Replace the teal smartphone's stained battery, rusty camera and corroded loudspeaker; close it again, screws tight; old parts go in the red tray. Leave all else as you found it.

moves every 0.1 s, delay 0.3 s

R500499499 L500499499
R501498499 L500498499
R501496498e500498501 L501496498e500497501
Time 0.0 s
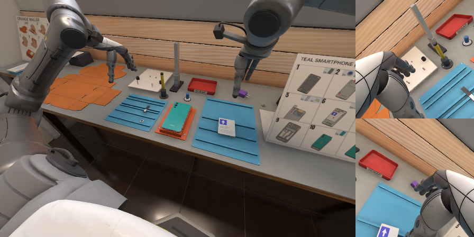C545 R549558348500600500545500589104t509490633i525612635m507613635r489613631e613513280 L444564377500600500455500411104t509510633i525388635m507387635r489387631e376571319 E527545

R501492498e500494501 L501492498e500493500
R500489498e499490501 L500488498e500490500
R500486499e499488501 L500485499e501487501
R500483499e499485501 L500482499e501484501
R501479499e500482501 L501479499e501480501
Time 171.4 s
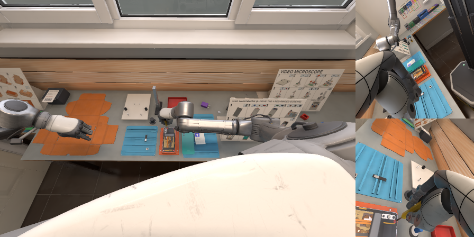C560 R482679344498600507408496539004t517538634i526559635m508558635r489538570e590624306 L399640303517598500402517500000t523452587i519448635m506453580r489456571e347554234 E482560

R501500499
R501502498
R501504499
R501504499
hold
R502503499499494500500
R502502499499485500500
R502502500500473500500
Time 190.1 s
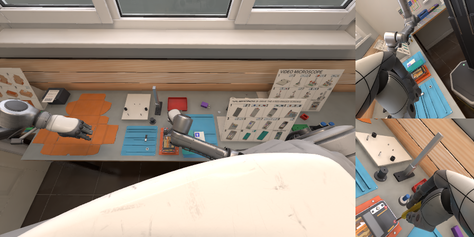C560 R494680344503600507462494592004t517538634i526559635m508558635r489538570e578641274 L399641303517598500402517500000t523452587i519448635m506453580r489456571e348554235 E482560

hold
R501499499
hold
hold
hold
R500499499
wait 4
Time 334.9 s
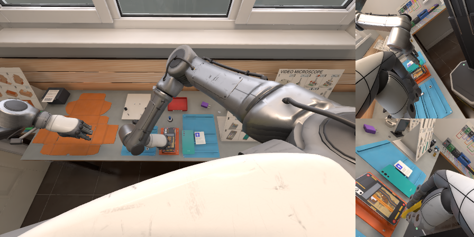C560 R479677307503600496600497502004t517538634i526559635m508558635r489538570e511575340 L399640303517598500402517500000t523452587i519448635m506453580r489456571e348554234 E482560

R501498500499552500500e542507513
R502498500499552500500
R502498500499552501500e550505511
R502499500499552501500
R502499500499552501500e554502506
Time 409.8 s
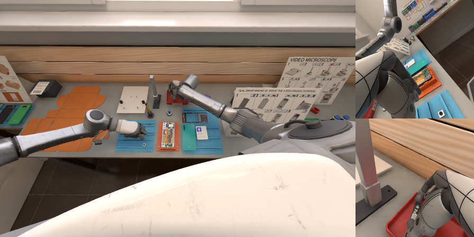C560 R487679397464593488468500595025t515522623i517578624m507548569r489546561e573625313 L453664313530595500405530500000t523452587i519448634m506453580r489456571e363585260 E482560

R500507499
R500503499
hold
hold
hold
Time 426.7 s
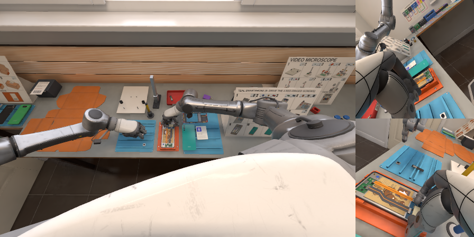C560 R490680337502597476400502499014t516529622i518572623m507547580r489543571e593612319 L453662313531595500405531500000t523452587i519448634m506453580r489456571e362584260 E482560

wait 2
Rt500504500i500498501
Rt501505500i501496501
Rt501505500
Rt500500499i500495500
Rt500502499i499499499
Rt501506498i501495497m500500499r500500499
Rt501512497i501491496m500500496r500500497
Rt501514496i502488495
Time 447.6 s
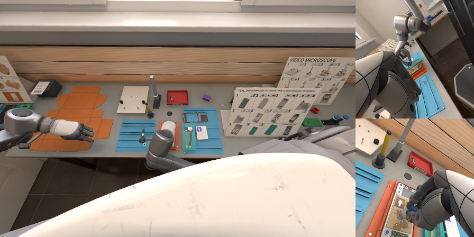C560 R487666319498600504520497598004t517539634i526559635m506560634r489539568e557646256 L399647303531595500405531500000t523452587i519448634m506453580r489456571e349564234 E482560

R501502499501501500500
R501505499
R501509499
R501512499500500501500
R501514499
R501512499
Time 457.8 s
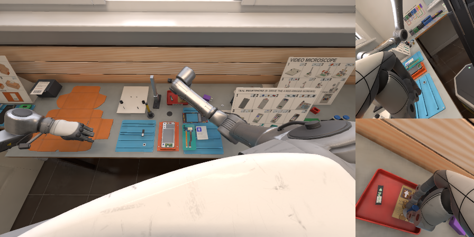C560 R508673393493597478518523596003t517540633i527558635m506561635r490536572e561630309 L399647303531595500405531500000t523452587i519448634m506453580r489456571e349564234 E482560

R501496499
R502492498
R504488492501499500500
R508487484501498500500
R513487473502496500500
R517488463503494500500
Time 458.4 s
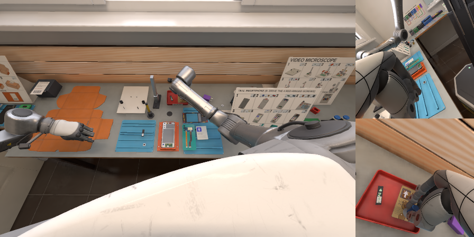C560 R508671391493597479517522596003t517540633i527558635m506561635r490536572e562630308 L399647302531595500405531500000t523452587i519448634m506453580r489456571e349564233 E482560

R520492454504493500500e533512466
R523495449505492500500e538510461
R525497447505492500500
R524497446504492500500
R524497446504492500500
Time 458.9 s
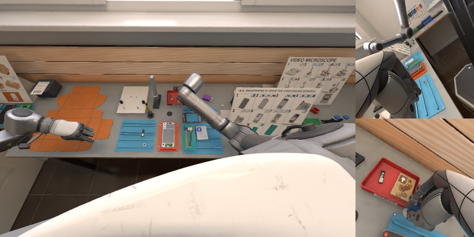C560 R517666372495599486507515599003t517540633i527558635m506561635r490536572e577636292 L399647303531595500405531500000t523452587i519448634m506453580r489456571e349564234 E482560

R524497446504492500500e538497452
R524498446504492500500e540492451
R524498447504492500500
R522501451504492500500
R520505458503493500500
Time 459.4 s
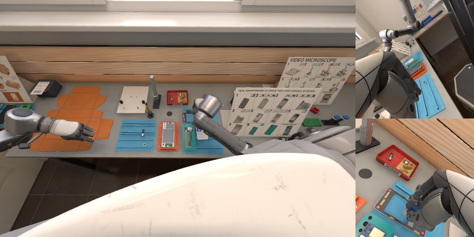C560 R528664348496600493495507600003t517540633i527559635m506561635r490536572e593637272 L399647303531595500405531500000t523452587i519448634m506453580r489456571e349564234 E482560

R514510469502495500500
R510513480501497500500
R505513490501499500500
R503510496
R501506498
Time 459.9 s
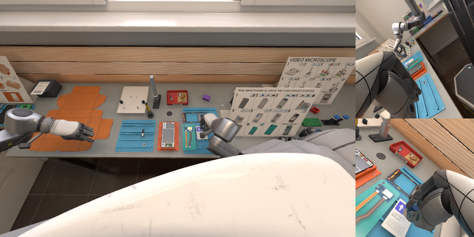C560 R538667327497600499483500598003t517540633i527559635m506561635r490536572e610629245 L398647303531595500405531500000t523452587i519448634m506453580r489456571e348565235 E482560

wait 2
R501499500
hold
R501502500
R501505499
R500509499e501499501
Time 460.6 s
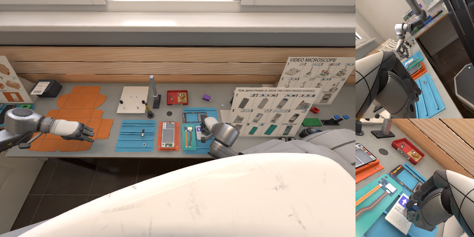C560 R538670326497600500483500598003t517540633i527559635m506561635r490536572e610629243 L398647303531595500405531500000t523452587i519448634m506453580r489456571e348565234 E482560

R500513500e500500501
R500514500500499500500
R500512499
R501507499
R501504500
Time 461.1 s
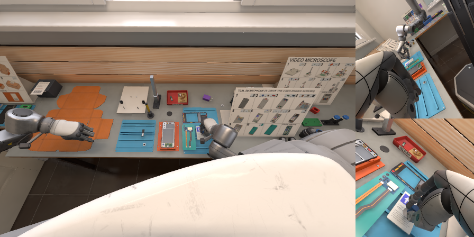C560 R538675326498600500482500598003t517540633i527559635m506561635r490536572e610629243 L398647303531595500405531500000t523452587i519448634m506453580r489456571e348565234 E482560

hold
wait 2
R501500499
R501501499
hold
R501501499
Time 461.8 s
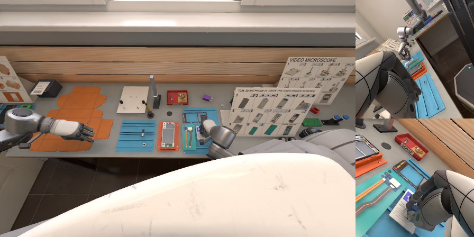C560 R538678326497600500482500598003t517540633i527559635m506561635r490536572e609629242 L398647303531595500405531500000t523452587i519448634m506453580r489456571e348565234 E482560

hold
hold
R501500500
hold
hold
R501500499
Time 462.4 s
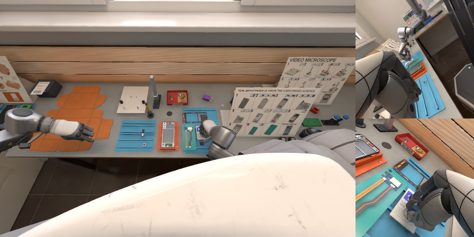C560 R538678326497600500482500598003t517540633i527559635m506561635r490536572e609629242 L398647303531595500405531500000t523452587i519448634m506453580r489456571e348565234 E482560

hold
hold
R501501499
hold
R501501500
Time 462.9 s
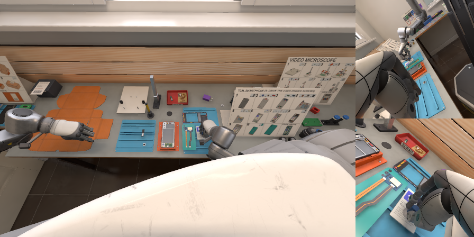C560 R538678326497600500482500598003t517540633i527558635m506561635r490536572e609629242 L398647303531595500405531500000t523452587i519448634m506453580r489456571e348565234 E482560

hold
hold
R501499499
R501498499
R501494499
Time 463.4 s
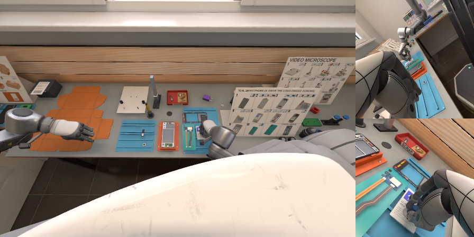C560 R538679326497600500482500598003t517540633i527558635m506561635r490536572e609629242 L398647303531595500405531500000t523452587i519448634m506453580r489456571e348565235 E482560

R501489499
R501485500
R500485500
R500488500
R501491500
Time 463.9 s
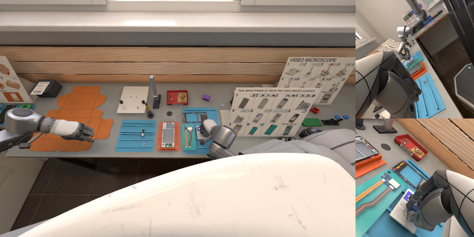C560 R538675326497600500482500598003t517540633i527558635m506561635r490536572e610629242 L398647303531595500405531500000t523452587i519448634m506453580r489456571e348565234 E482560

hold
R501498499
hold
hold
R495498499
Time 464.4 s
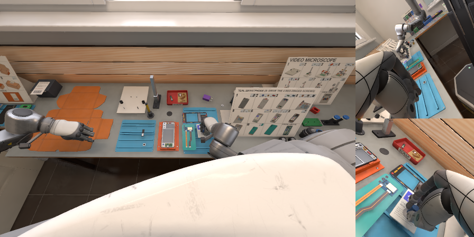C560 R538671326497600500482500598003t517540633i527558635m506561635r490536572e610629243 L398647303531595500405531500000t523452587i519448634m506453580r489456571e348565234 E482560

R488496498
R477494497500501500500
R468492495
R458491494500502501500e462520510
R453491493e457521512
R451492493500502501500e454520511
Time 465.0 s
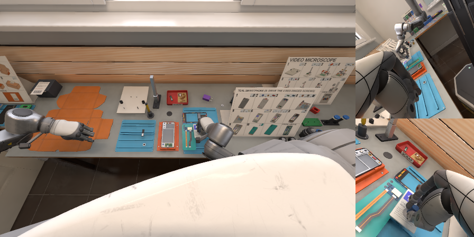C560 R529669325497600500483500599003t517540633i527558635m506561635r490536572e602634245 L398647303531595500405531500000t523452587i519448634m506453580r489456571e348565234 E482560

R452495493
R453498494500501502500
R455501494e460510508
R460504494500501502500e474506518
R466506495e487503528
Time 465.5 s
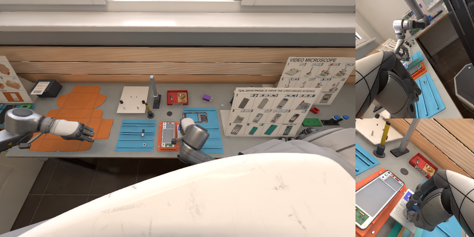C560 R504666321496600500486499599003t517540633i527558635m506561635r490536572e579643249 L399647303531595500405531500000t523452587i519448634m506453580r489456571e349565234 E482560

R477508497e496500528
R487509498499500502500e498500517
R495508499e499500506
R499505499500500501500
R501502499
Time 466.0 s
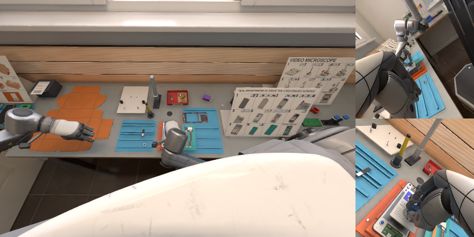C560 R488669319494600500487499599003t517540633i527558635m506561635r490536572e572645258 L399647303531595500405531500000t523452587i519448634m506453580r489456571e349565234 E482560

hold
hold
hold
hold
R502501499
R502503500
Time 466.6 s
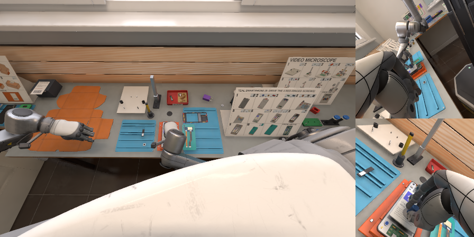C560 R487672319493600500487499599003t517540633i527558635m506561635r490536572e572645259 L399647303531595500405531500000t523452587i519448634m506453580r489456571e349564234 E482560

R502504500
R502504500
R502503500
R502502500
R501501500
hold
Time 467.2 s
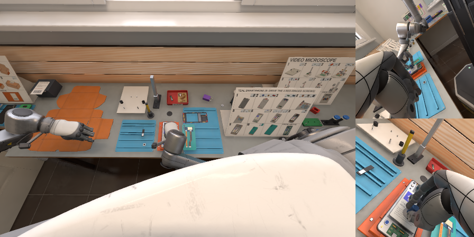C560 R488674319493600500487499599003t517540633i527558635m506561635r490536572e572644259 L399647303531595500405531500000t523452587i519448634m506453580r489456571e349564234 E482560

hold
hold
hold
R501500499
hold
R501501499
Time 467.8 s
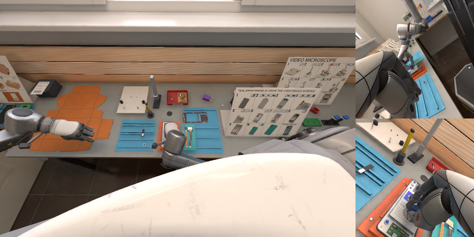C560 R488674320493600500487499599003t517540633i527558635m506561635r490536572e573644259 L399647303531595500405531500000t523452587i519448634m506453580r489456571e349564234 E482560

hold
R500500499
R500500498
R499500497
R499500497
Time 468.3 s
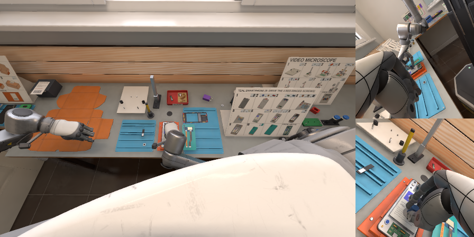C560 R487674320493600500487499599003t517540633i527558635m506561635r490536572e572644259 L399647303531595500405531500000t523452587i519448634m506453580r489456571e349564234 E482560

R499500498
R500501498
R501501499
R501501500
R502501501
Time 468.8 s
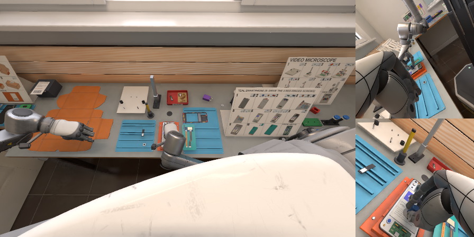C560 R487675319493600500487499599003t517540633i527558635m506561635r490536572e572645258 L399647303531595500405531500000t523452587i519448634m506453580r489456571e349564234 E482560

hold
R502500501
hold
hold
hold
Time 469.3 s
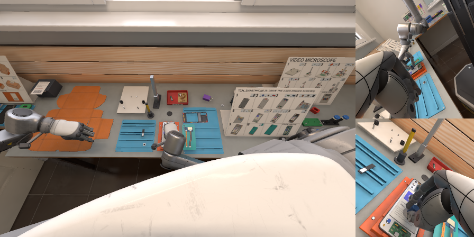C560 R487675319493600500487499599003t517540633i527558635m506561635r490536572e572645258 L399647303531595500405531500000t523452587i519448634m506453580r489456571e349565234 E482560

R501502500
R501503500
R502504500
hold
R501505501496500499500
R501505504489500498500
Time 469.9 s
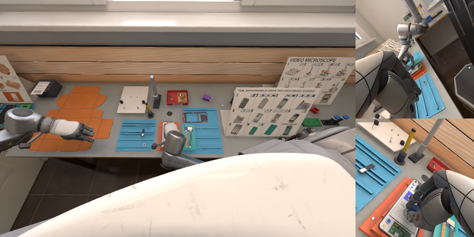C560 R487675319493600500487499599003t517540633i527558635m506561634r490536572e572645258 L399647303531595500405531500000t523452587i519448634m506453580r489456571e349565235 E482560

R501505506484500498500
R501505507483500498500
R501505507483500497500
R501505507482500497500i498494498
R501504507482500497500t504519493m500498499
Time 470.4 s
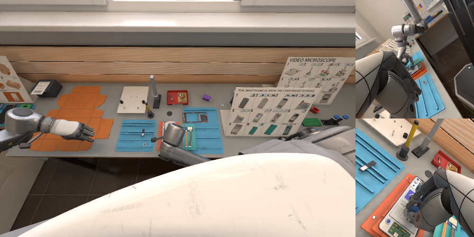C560 R487675321495598481487518598003t517538633i526556634m506559633r490536572e567645263 L399647303531595501405531500000t523452587i519448634m506453580r489456571e349565235 E482560

R501504507483500498500t504521493i499497499
R501505507483500498500m500499500
R501505507483500497500i500499499
R501503505486500498500
R501502502493500499500
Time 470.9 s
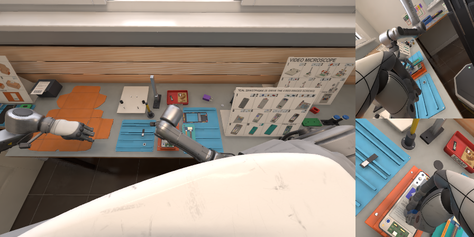C560 R487676322499589455488545589005t516535634i526554634m506558633r490536572e558645270 L399647303531595500405531500000t523452587i519448634m506453580r489456571e349565235 E482560

hold
Ri499496498
hold
R502502499t503518494i498495498m500497499
hold
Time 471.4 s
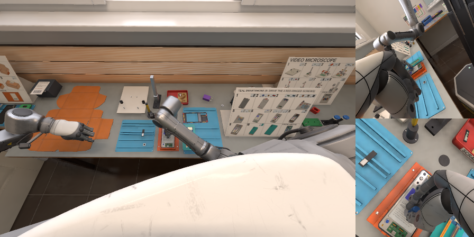C560 R487676323501581441490558581003t517538633i527556634m506559633r490536572e552644275 L399647303531595500405531500000t523452587i519448634m506453580r489456571e349564234 E482560

R501499500
R501499499e504499505
R502498498501500500500e508499507
R503494497504500501500e511499505
R502490495508500501500e515499503
